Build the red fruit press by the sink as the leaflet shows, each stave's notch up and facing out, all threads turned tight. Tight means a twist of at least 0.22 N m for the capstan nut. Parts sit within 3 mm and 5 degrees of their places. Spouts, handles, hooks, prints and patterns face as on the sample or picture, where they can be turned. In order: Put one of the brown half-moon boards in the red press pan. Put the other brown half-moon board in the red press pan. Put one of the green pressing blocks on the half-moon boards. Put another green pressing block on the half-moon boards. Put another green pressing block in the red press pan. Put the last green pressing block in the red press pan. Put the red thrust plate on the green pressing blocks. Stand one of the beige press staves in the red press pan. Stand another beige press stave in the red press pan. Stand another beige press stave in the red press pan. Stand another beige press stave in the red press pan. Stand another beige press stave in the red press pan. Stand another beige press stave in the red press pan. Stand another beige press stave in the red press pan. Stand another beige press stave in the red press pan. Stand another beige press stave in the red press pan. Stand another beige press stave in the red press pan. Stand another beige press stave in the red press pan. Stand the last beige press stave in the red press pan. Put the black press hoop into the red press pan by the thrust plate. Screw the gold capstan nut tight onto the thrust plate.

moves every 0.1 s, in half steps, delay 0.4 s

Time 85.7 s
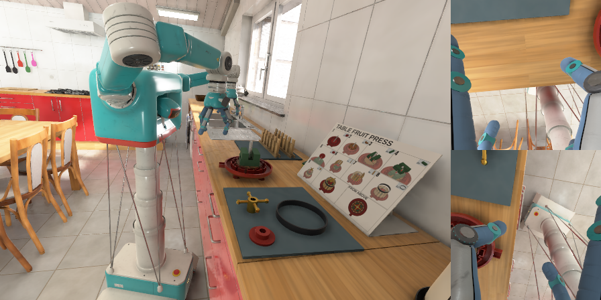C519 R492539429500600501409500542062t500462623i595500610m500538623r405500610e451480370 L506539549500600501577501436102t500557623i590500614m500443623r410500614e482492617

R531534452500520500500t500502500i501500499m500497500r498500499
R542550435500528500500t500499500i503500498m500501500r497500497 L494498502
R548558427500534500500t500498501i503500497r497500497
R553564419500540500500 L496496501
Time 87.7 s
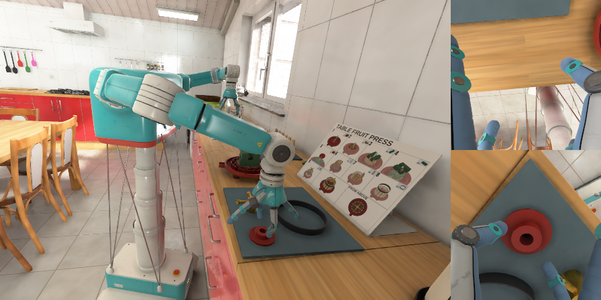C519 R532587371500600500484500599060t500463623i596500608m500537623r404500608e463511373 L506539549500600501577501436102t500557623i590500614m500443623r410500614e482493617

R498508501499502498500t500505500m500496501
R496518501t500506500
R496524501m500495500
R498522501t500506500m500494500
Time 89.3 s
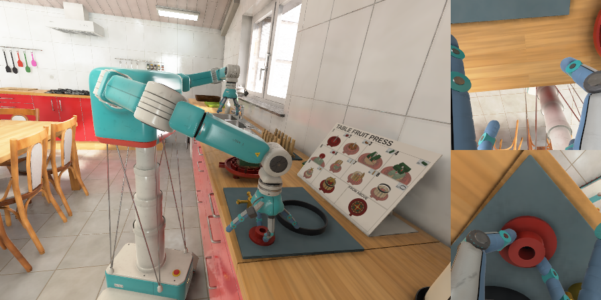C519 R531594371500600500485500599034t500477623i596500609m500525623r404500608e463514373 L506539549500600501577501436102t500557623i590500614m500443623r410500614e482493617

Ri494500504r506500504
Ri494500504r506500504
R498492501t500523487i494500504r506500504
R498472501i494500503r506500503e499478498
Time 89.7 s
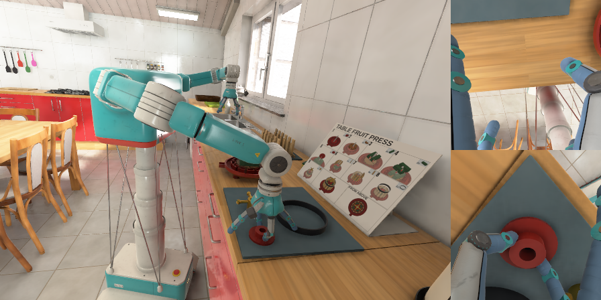C519 R531594371500600500485500599031t500479623i590500613m500524623r409500613e463514373 L506539549500600501577501436102t500557623i590500614m500443623r410500614e482493617

R499444503i494500503
R498422511500500500500
R496412525i495500502r504500502
R498412552500502500500
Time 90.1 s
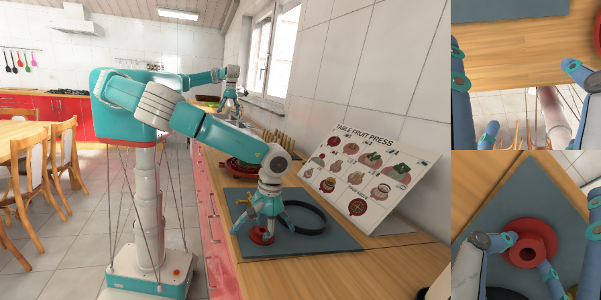C519 R531594371500600500485500599031t500479623i584500618m500524623r416500618e463514373 L506539549500600501577501436102t500557623i590500614m500443623r410500614e482493617

R498422580
R499442607500504500500e513464517
R498458622500504500500e523468528
R497468631500504500500e530474536
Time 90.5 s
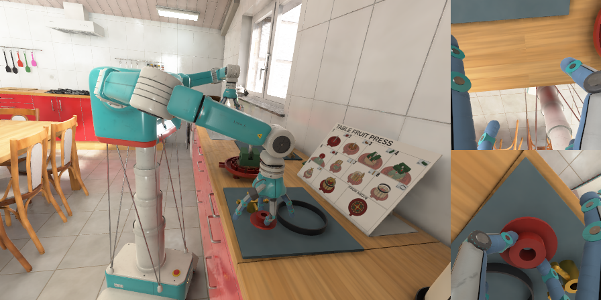C519 R531580373500600500485500599031t500479623i578500621m500524623r421500620e462506371 L506539549500600501577501436102t500557623i590500614m500443623r410500614e482492617

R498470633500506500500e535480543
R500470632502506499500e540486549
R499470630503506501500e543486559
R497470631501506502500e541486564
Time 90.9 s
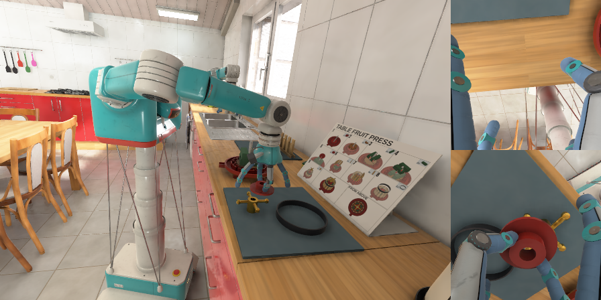C519 R532568394500600500487500599031t500479623i575500621m500524623r424500622e464497374 L506539549500600501577501436102t500557623i590500614m500443623r410500614e482493617

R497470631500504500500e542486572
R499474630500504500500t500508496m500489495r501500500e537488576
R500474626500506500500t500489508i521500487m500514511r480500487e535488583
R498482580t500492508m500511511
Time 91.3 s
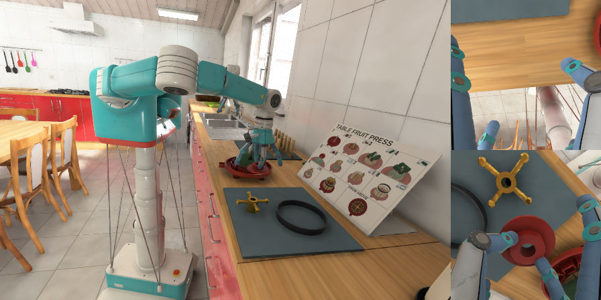C519 R532562423500600500492500600027t500481622i575500622m500522622r424500622e472494385 L506539549500600501577501436102t500557623i590500614m500443623r410500614e482493617

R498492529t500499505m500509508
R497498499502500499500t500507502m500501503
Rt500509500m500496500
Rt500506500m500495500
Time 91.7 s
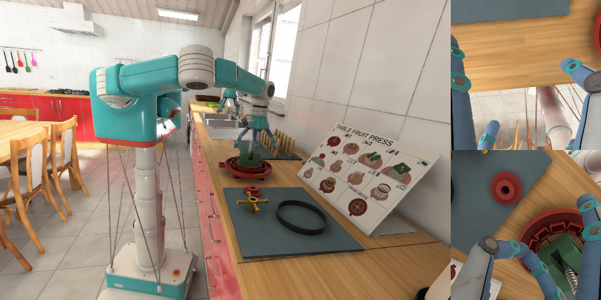C519 R532557450500600500495500600000t500493618i579500620m500503615r421500620e480491402 L506539549500600501577501436102t500557623i590500614m500443623r410500614e482492617

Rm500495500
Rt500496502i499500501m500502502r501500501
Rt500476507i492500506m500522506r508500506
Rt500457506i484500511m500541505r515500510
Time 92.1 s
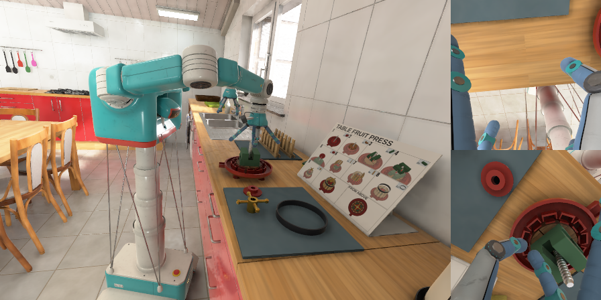C519 R532556454500600500496500600004t500494623i596500609m500511623r404500609e481490404 L506539549500600501577501436102t500557623i590500614m500443623r410500614e483492617

Rt500446501i480500513m500554500r519500512
Rt500454494i483500509m500542497r517500509
Rt500471493m500531493
R498496501t500485495
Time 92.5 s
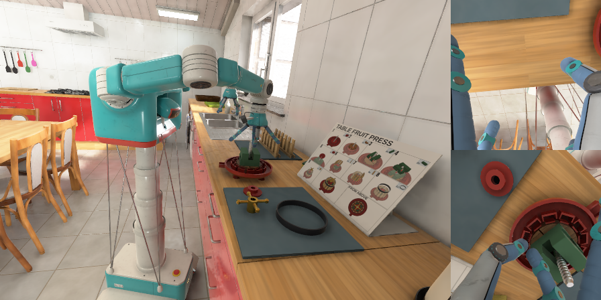C519 R532556454500600500496500600009t500490626i594500610m500513625r406500610e481490404 L506539549500600501577501436102t500557623i590500614m500443623r410500614e483492617

Rr502500501
hold
R497500497t500506500i494500500m500495500r507500500
R498508488t500512500i487500500m500488500r513500500
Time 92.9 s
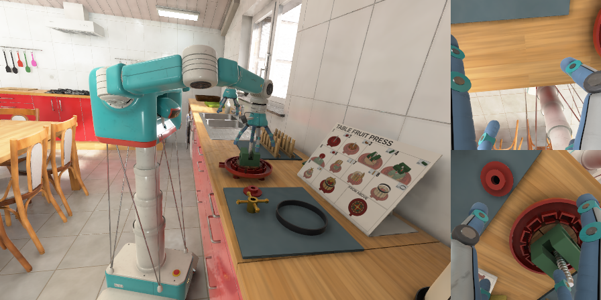C519 R532556454500600500496500600118t500433625i574500622m500564626r425500622e481491404 L506539549500600501577501436102t500557623i590500614m500443623r410500614e483492617

R498524471500498500500t500511500i488500500m500488500r512500500
R498548449500494500500t500509500i489500500m500489500r511500500
R500570432500492500500t500506500i489500500m500489500r511500500
R499582422500490500500t500505500i488500500m500489500r512500500
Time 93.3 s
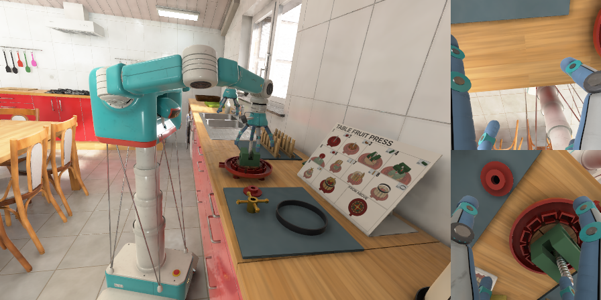C519 R532556454500600500496500600126t500428624i571500623m500571623r429500623e481491404 L506539549500600501577501436102t500557623i590500614m500443623r410500614e483492617

R498584426500490500500t500505499i489500500m500489500r511500500e485540461
R499578445499492498500t500506500i496500500m500496500r504500500
R498568467499492498500t500508500i496500500m500496500r505500500
R498554484t500509500i497500500m500497500r503500500
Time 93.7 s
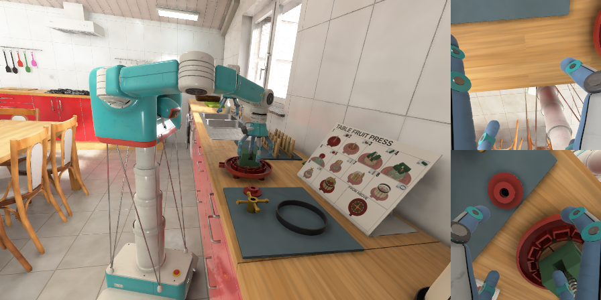C519 R532566444500600500493500600101t500442624i556500623m500557623r444500623e479496397 L506539549500600501577501436102t500557623i590500614m500443623r410500614e483492617

R500538494500498500500t500501499i492500499m500492499r508500499
R499518498t500497500i499500500m500499500r501500500
Rt500500499i499500500m500499500r501500500
Rt500511499i489500498m500488498r511500498
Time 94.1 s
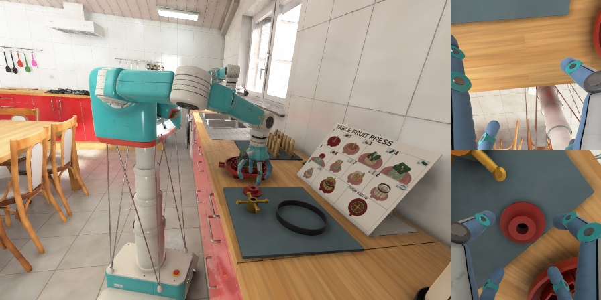C519 R532584432500600500486500599086t500449624i547500623m500548623r453500623e477505391 L506539549500600501577501436102t500557623i590500614m500443623r410500614e483493617

Rt500505500i501500500m500501500r499500500
Rr497500500
hold
Rm500503500
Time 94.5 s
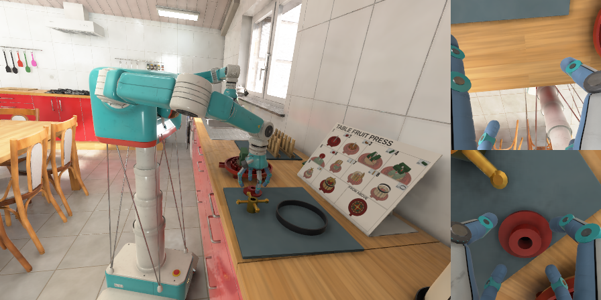C519 R532589431500600500485500599080t500451623i544500623m500544623r457500623e477508391 L506539549500600501577501436102t500557623i590500614m500443623r410500614e483493617

R498498501t500505500i495500500m500495500r505500500
R498506501i495500500m500495500r505500500
R499514498t500505500i495500500m500495500r505500500
R499516498t500505500i495500500m500495500r505500500
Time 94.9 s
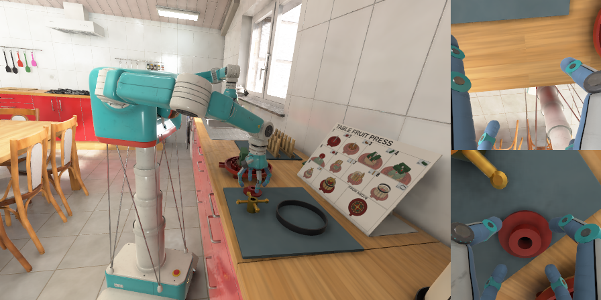C519 R532589431500600500485500599074t500456623i543500623m500544623r457500623e477508391 L506539549500600501577501436102t500557623i590500614m500443623r410500614e483493617

R497512499t500505500i495500500m500495500r505500500
R498508501t500505500i495500500m500495500r505500500
R498506501t500505500i495500500m500495500r505500500
Rt500505500i495500500m500495500r505500500
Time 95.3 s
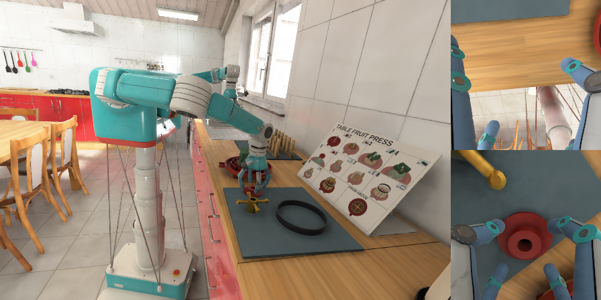C519 R532591431500600500485500599066t500460623i540500623m500540623r460500623e478509391 L506539549500600501577501436102t500557623i590500614m500443623r410500614e483493617

Rt500505500i495500500m500495500r505500500
Rt500505500i495500500m500495500r505500500
Rt500505500i495500500m500495500r505500500
Rt500505500i495500500m500495500r505500500
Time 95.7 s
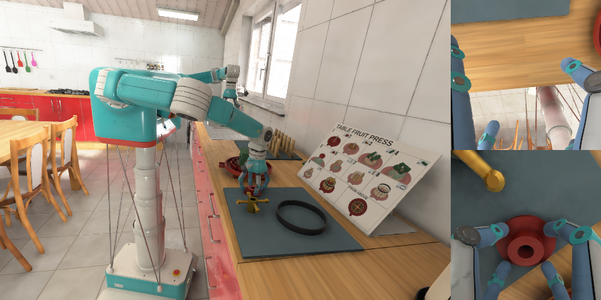C519 R532594431500600500485500599055t500466623i535500623m500535623r465500623e478511392 L506539549500600501577501436102t500557623i590500614m500443623r410500614e483493617

Rt500505500i495500500m500495500r505500500
Rt500503500i495500500m500495500r505500500
Rt500500499i495500500m500495500r505500500
Ri498500500m500499500r501500500
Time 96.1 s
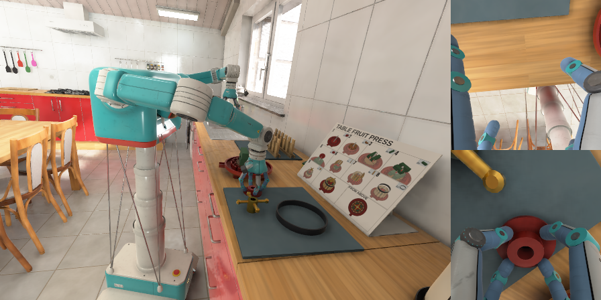C519 R532594431500600500485500599043t500472623i529500623m500529623r471500623e478511392 L506539549500600501577501436102t500557623i590500614m500443623r410500614e483493617

Rt500509497i490500496m500489496r510500496
Rt500519492i477500488m500476488r523500488
Rt500526487i466500479m500466479r533500479
Rm500466478r533500479
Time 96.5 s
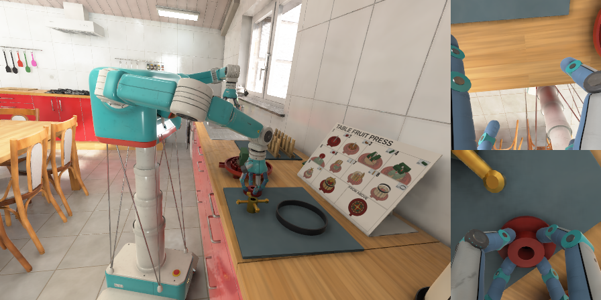C519 R532594431500600500485500599037t500474623i525500624m500525624r475500624e478511392 L506539549500600501577501436102t500557623i590500614m500443623r410500614e483493617

Rm500467479r532500480
hold
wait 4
R497494499
hold
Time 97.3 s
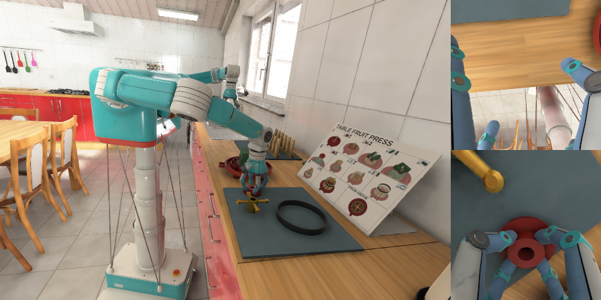C519 R532594431500600500485500599032t500478623i523500622m500523623r477500622e478511392 L506539549500600501577501436102t500557623i590500614m500443623r410500614e483493617

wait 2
R499474503
R498450505
R499428515e498454501
R498416529500502500500
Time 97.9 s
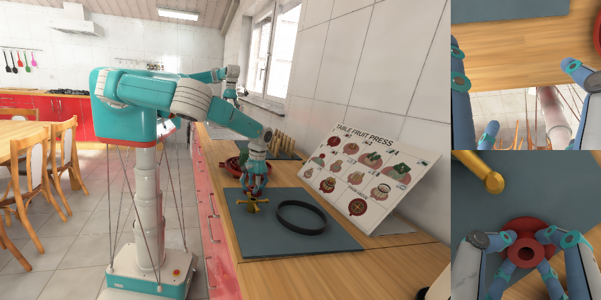C519 R532594430500600500485500599032t500478623i523500622m500523623r477500622e478511392 L506539549500600501577501436102t500557623i590500614m500443623r410500614e483493617

R498412552500504500500
R497416572500506500500
R497424589500508500500t500524486i468501480r532501480
R497428597500508500500
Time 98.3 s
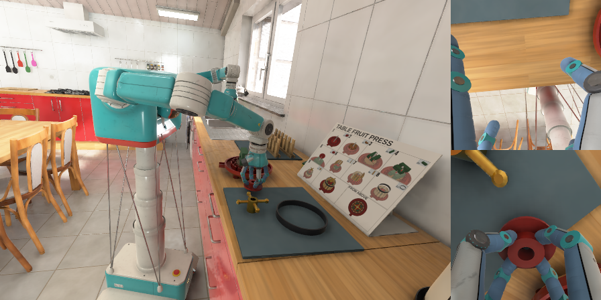C519 R532586432500600500485500599032t500478623i523500622m500523623r477500622e477506391 L506539549500600501577501436102t500557623i590500614m500443623r410500614e483493617

R498430599500508500500i468501480r532501480e519466568
R497432597500508500500i468501481r532501481e517464575
R497434595500508500500i468501481r532501481e513470576
R495438591500506500500i468501481r532501481e511478575
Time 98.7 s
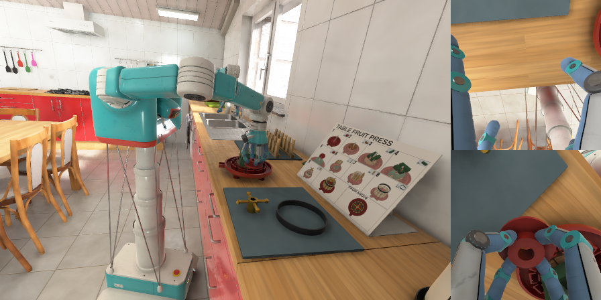C519 R532569446500600500489500599032t500478623i523500622m500523623r477500622e480497398 L506539549500600501577501436102t500557623i590500614m500443623r410500614e483492617

R497460578500504500500i468501481r532501481e507488566
R499486560502504499500i468502481r532502481e507498553
R499514532i468502481r532502481
R499526513500502500500i468502481r532502481
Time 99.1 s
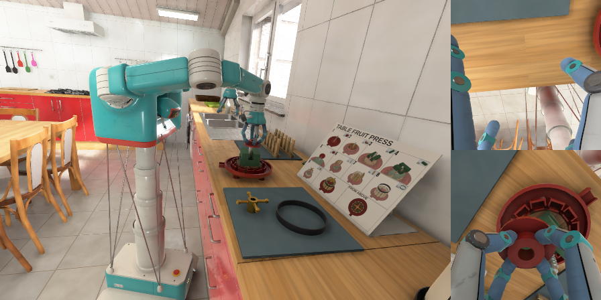C519 R532555467500600500495500600032t500478622i523500622m500523623r477500622e484491414 L506539549500600501577501436102t500557623i590500614m500443623r410500614e483493617

R499520503i468502481r532502481
Ri468502481r532502481
R496496501i468502481r532502481
Ri468502481r532502481
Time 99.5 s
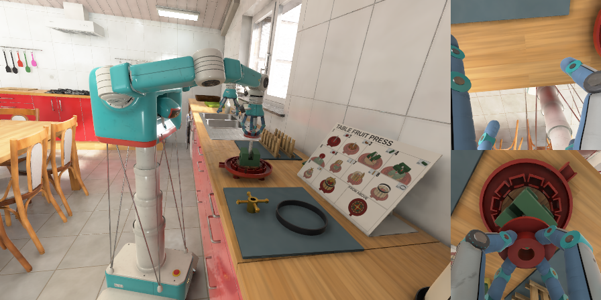C519 R532552480500600500498500600032t500478622i523500622m500523623r477500622e485490425 L506539549500600501577501436102t500557623i590500614m500443623r410500614e483492617

R497496499i468502481r532502481
R499500498499502498500i468502481r532502481
R500504500i468502481r532502481
R498506501i468502481r532502481
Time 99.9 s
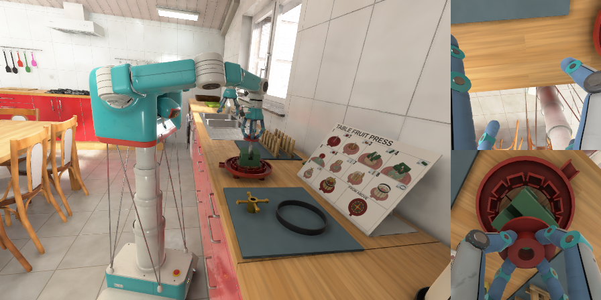C519 R532555480500600500498500600032t500478622i523500622m500523623r477500622e486492426 L506539549500600501577501436102t500557623i590500614m500443623r410500614e483492617

R498506501i468502481r532502481
R497506499i468502481r532502481
R497506499499500498500i468502481r532502481
R497506499i468502481r532502481
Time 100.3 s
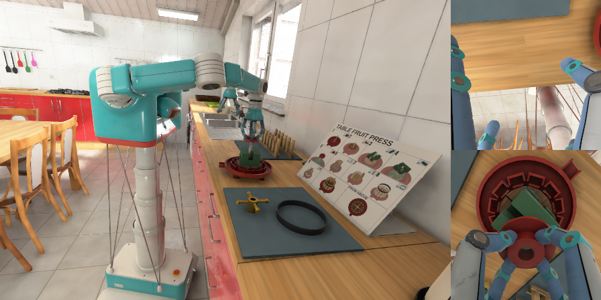C519 R532556480500600500499500600032t500478622i523500622m500523623r477500622e486492425 L506539549500600501577501436102t500557623i590500614m500443623r410500614e483492617

R498508501i468503481r531503481
R498508501i469503481r531503481
R498508501i469503481r531503481
R497506499i469503481r531503481
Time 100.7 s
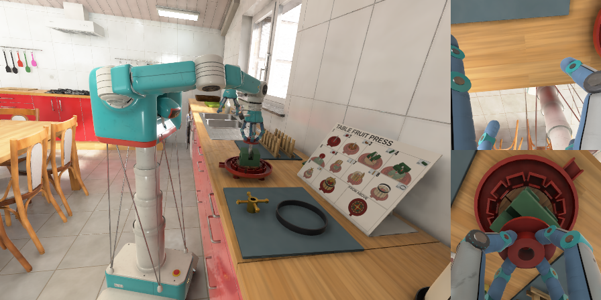C519 R532558480501600499499501600032t500478622i523500622m500523623r477500622e486493425 L506539549500600501577501436102t500557623i590500614m500443623r410500614e483492617

R497506499i469503481r531503481
R498506501t500525486i469503481r531503481
R498508501i469503481r531503481
R498506501i469503481r531503481
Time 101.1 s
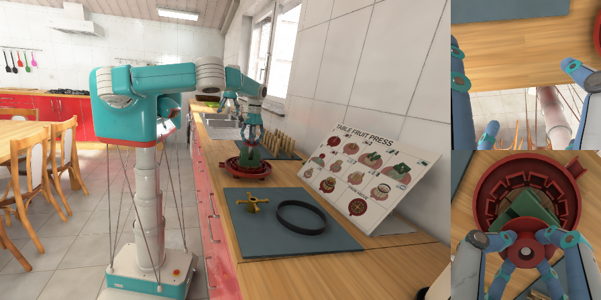C519 R533561480501600499499501600032t500478622i523500622m500523623r477500622e486495425 L506539549500600501577501436102t500557623i590500614m500443623r410500614e483492617

R497506499i469503481r531503481
R497506499i469503481r531503481
R498508501i469503481r531503481
R496508501t500525485i469503481r531503481
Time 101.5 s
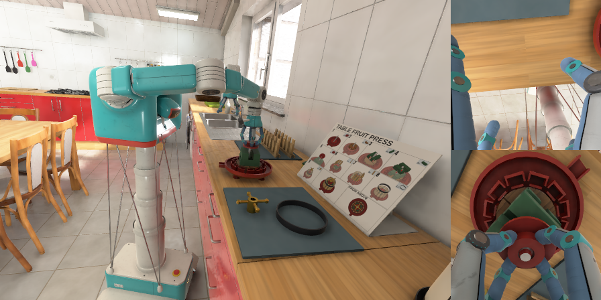C519 R533563480501600499499501600032t500478622i523500622m500523623r477500622e486496425 L506539549500600501577501436102t500557623i590500614m500443623r410500614e483492617

R496506501i469503481r531503481
R498506501i469503481r531503481
R498506501i469503481r531503481
R498504501i469503481r531503481
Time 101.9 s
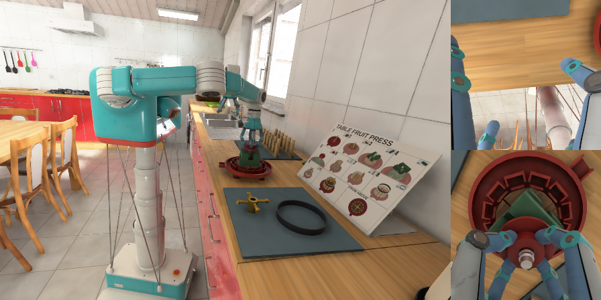C519 R533566480501600499499501600032t500478622i523500622m500523623r477500622e487498425 L506539549500600501577501436102t500557623i590500614m500443623r410500614e483492617

Ri469504481r531504481
Ri469504481m500468480r531504481
Ri469504481r531504481
R497498499t500523486i470502482m500469481r530502482
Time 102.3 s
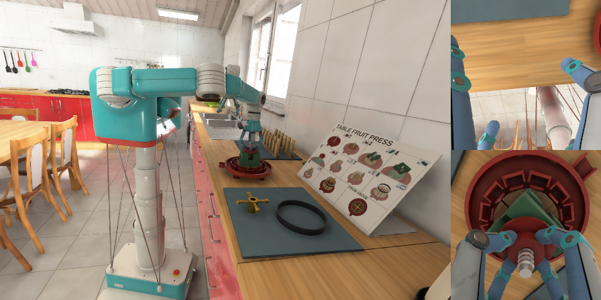C519 R532568480501600499499501600032t500478622i523500622m500523623r477500622e487499426 L506539549500600501577501436102t500557623i590500614m500443623r410500614e483492617

Rt500512494i484502493m500483493r516502493
Rt500499500i500500501m500500501r500500501
Rt500499500i501500500m500501500r499500500
Rt500498500i502500500m500503500r498500500
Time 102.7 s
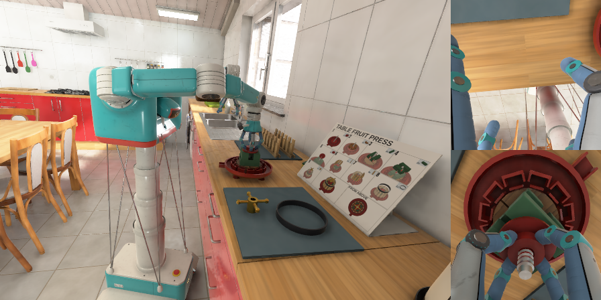C519 R532568480501600499499501600032t500478622i523500622m500523623r477500622e487499426 L506539549500600501577501436102t500557623i590500614m500443623r410500614e483492617

R498498501t500497500i503500499m500503499r497500499
R498494501t500493500i507500500m500507500r493500500e499492503
R497478499t500493500i509500500m500508500r493500500e497484499
R495454498i506500500m500506500e496472495
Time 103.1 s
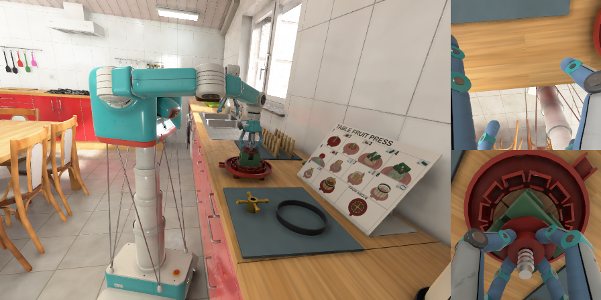C519 R532568480501600500499500600036t500475623i524500623m500525623r475500623e487499425 L506539549500600501577501436102t500557623i590500614m500443623r410500614e483492617

R486434484i503500500m500502500e491458476
R473422467
R454428445
R435444422
